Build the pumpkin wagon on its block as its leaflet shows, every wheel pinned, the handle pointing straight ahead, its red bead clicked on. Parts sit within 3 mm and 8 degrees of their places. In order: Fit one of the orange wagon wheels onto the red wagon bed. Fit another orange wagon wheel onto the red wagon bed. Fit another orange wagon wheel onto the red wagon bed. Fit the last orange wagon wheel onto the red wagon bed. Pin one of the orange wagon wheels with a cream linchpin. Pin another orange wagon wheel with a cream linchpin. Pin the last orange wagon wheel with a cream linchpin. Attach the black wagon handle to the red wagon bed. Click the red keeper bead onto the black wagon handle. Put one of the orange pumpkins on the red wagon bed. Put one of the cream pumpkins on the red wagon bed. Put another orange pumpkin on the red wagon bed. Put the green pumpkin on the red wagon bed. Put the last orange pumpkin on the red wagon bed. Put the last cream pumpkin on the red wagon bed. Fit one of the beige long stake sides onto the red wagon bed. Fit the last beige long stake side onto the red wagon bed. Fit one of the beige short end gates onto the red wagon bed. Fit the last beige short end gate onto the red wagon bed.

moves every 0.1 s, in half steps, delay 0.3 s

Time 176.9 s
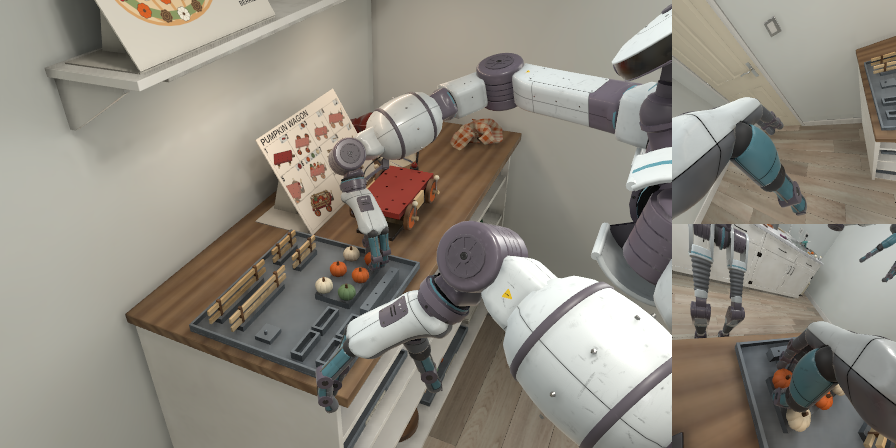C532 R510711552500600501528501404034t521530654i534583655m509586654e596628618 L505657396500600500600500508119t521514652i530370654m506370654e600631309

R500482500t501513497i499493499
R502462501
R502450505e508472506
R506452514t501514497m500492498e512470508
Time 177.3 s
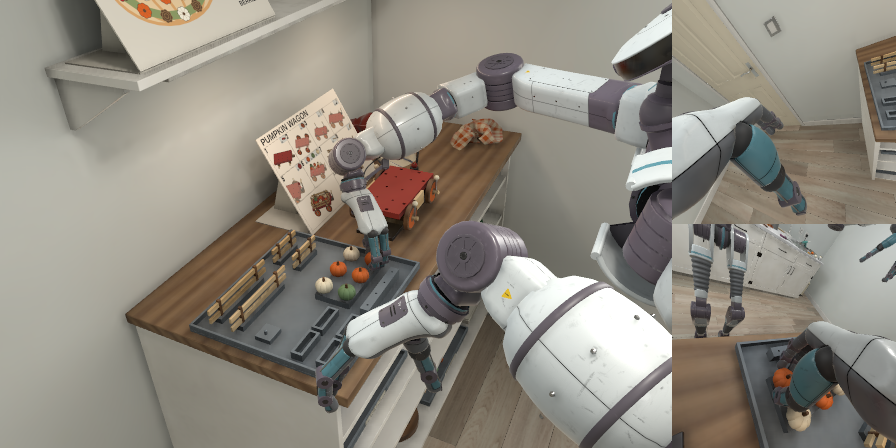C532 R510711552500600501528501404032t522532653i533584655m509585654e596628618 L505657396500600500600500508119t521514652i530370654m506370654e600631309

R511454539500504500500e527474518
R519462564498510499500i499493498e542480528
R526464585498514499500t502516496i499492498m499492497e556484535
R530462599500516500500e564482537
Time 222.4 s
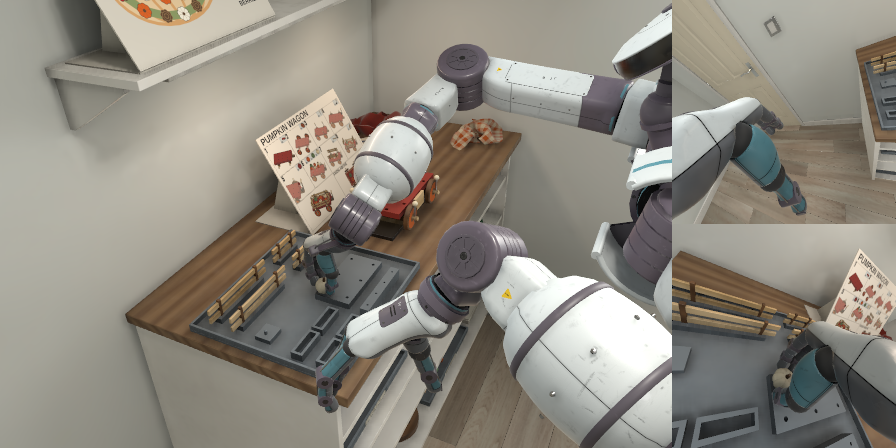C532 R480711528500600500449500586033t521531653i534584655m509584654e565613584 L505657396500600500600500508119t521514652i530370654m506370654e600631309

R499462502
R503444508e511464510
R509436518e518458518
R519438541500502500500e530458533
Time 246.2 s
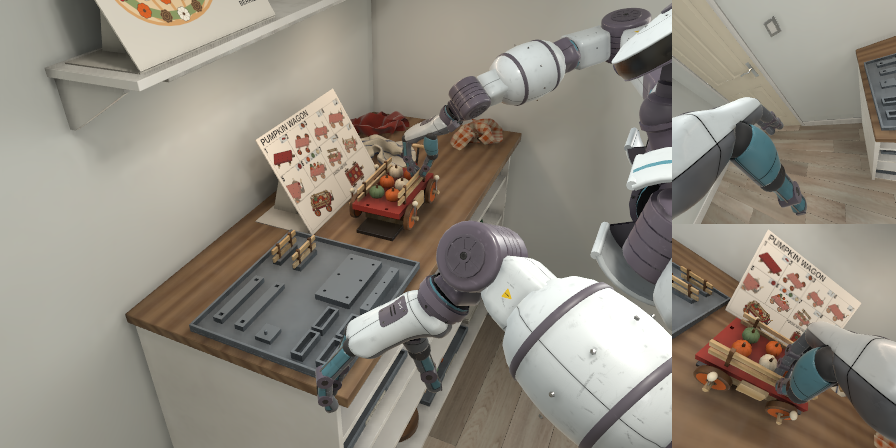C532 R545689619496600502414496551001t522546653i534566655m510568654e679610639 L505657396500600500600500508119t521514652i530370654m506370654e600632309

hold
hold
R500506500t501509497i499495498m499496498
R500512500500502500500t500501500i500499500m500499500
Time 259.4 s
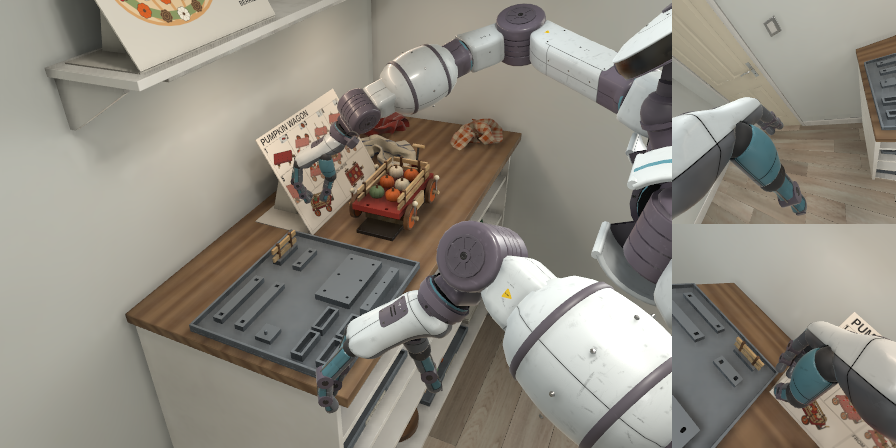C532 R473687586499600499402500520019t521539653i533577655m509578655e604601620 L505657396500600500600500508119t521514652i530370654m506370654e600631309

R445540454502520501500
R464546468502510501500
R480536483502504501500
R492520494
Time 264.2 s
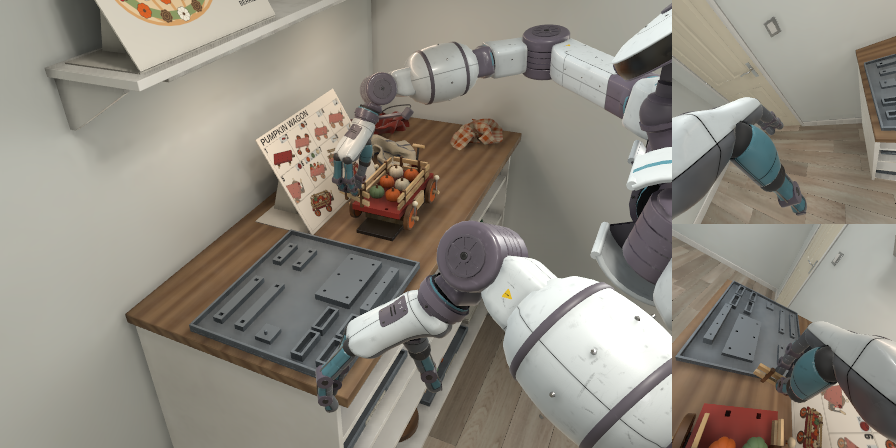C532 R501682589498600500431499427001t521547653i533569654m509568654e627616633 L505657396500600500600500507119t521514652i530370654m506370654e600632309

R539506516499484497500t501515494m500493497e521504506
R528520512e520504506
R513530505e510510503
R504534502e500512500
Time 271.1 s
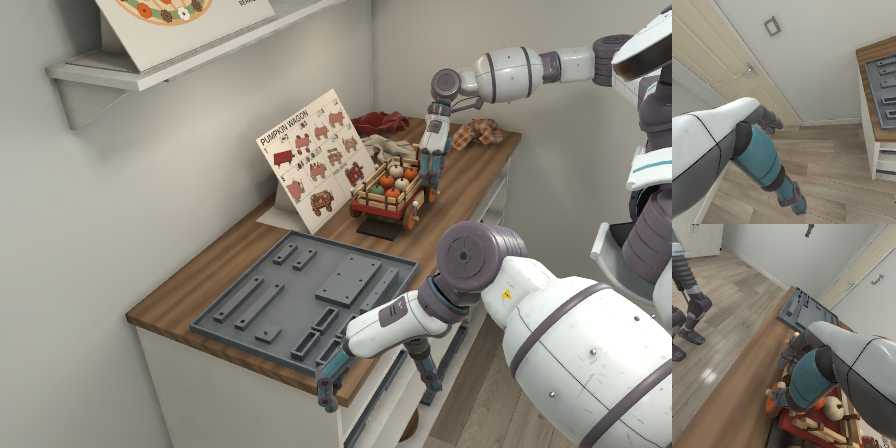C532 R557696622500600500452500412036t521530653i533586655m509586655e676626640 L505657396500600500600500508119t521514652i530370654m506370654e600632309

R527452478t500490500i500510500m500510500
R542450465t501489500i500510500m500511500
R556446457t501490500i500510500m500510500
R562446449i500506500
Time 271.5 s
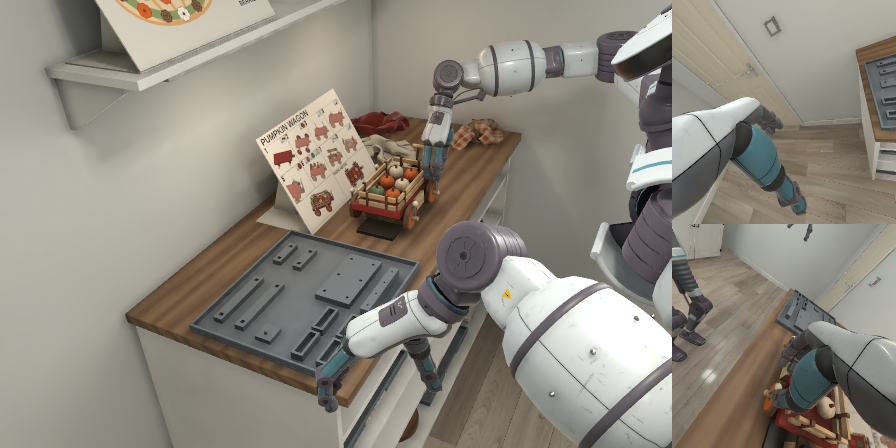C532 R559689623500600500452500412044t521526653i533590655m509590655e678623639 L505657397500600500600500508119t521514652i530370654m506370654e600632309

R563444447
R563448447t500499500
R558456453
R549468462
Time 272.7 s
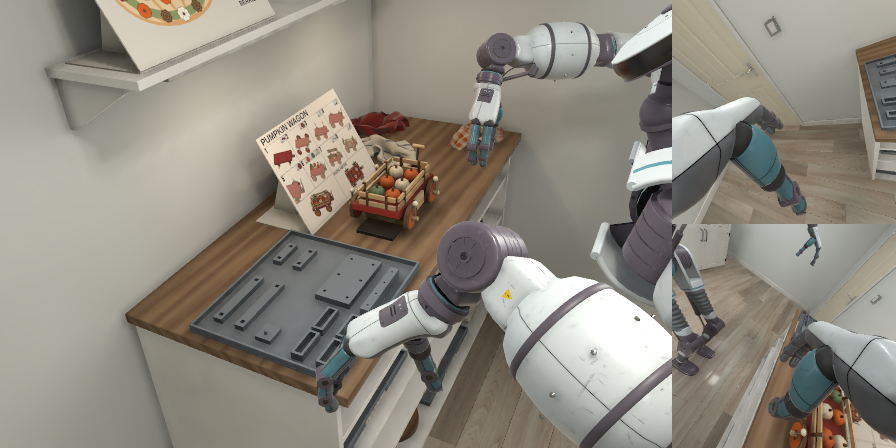C532 R585668601500600500452500412070t522513653i533603655m509604655e705621633 L505657396500600500600500508119t521514652i530370654m506370654e600632309

hold
hold
hold
hold
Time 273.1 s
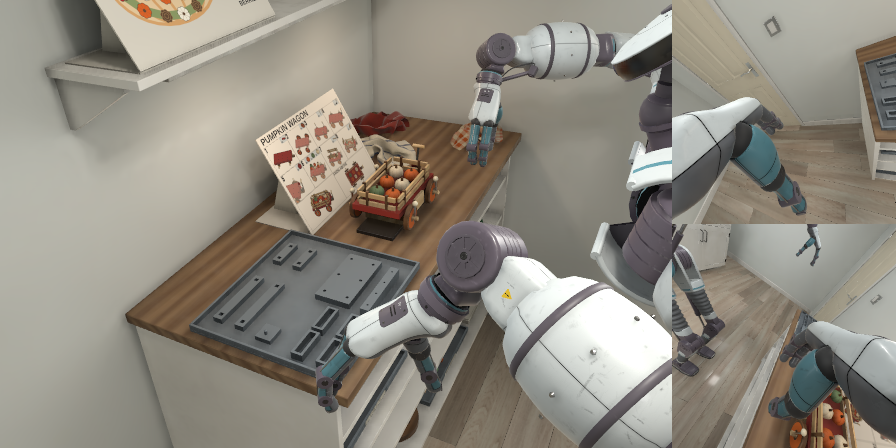C532 R585669601500600500452500412070t522513653i533603655m509604655e705621634 L505657396500600500600500508119t521514652i530370654m506370654e600632309

hold
hold
hold
hold
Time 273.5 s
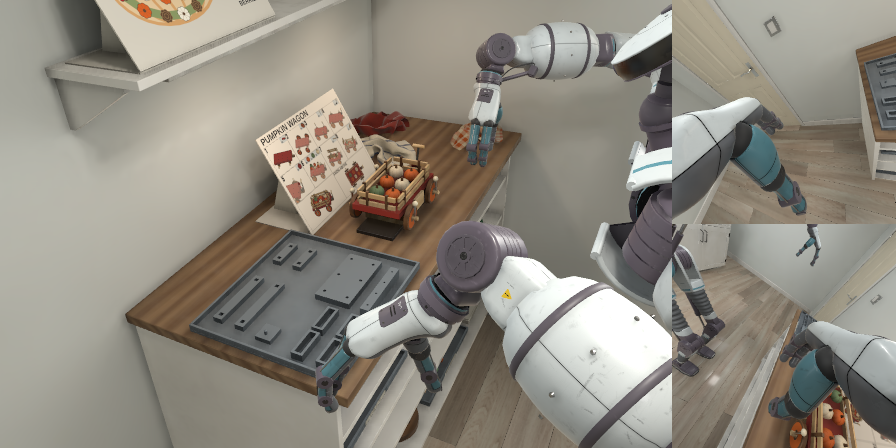C532 R585669601500600500452500412070t522513653i533603655m509604655e705621633 L505657396500600500600500508119t521514652i530370654m506370654e600632309

done
